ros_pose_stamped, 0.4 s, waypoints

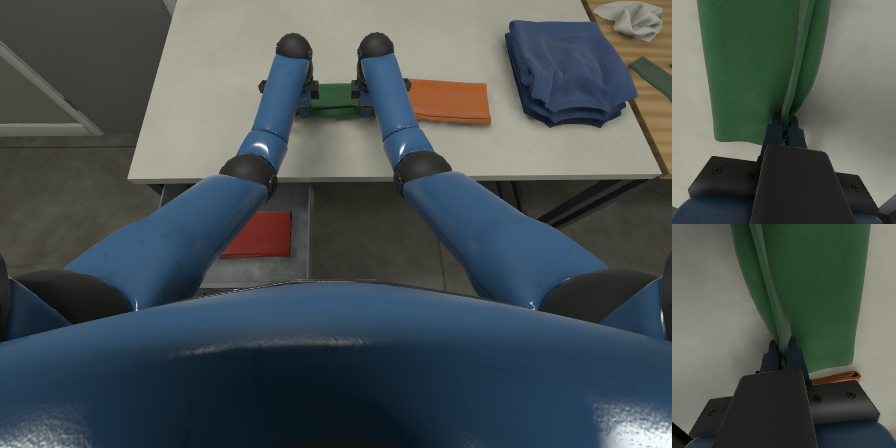R 705 -86 839, 18 1 -98, 98 2 18, 13. L 701 89 840, 18 0 -98, -98 -2 -18, 11. Base. Head 0 69. Camera 82 0 1525, 36 0 -93, 0 -100 0
right_pose: {position: {x: 0.7052, y: -0.0858, z: 0.8392}, orientation: {x: 0.699, y: 0.710, z: 0.066, w: 0.063}}
right_gripper: {position: 0.0133}
left_pose: {position: {x: 0.7012, y: 0.0886, z: 0.8403}, orientation: {x: -0.711, y: 0.697, z: -0.066, w: 0.062}}
left_gripper: {position: 0.0106}
base: {forward: 0.0000, left: 0.0000, turn_left: 0.000}
head: {pan: -0.002, tilt: 1.201}

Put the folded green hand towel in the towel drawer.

right_pose: {position: {x: 0.7024, y: -0.0869, z: 0.8565}, orientation: {x: 0.696, y: 0.707, z: 0.089, w: 0.089}}
right_gripper: {position: 0.0075}
left_pose: {position: {x: 0.6990, y: 0.0882, z: 0.8594}, orientation: {x: -0.705, y: 0.698, z: -0.088, w: 0.093}}
left_gripper: {position: 0.0054}
base: {forward: 0.0000, left: -0.0001, turn_left: 0.000}
